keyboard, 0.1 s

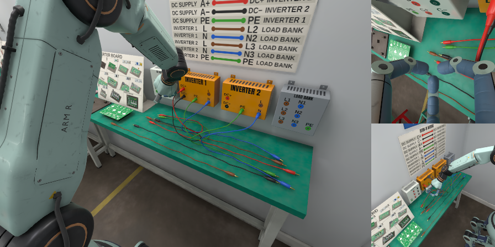R -133 354 724, -35 73 59, 44 68 -58, 16, tips 0 -16 133, 14 8 133, -14 8 133. Camera 519, -4 58 81, 100 6 0

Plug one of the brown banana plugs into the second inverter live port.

> a17 f15 w10 k1 q4
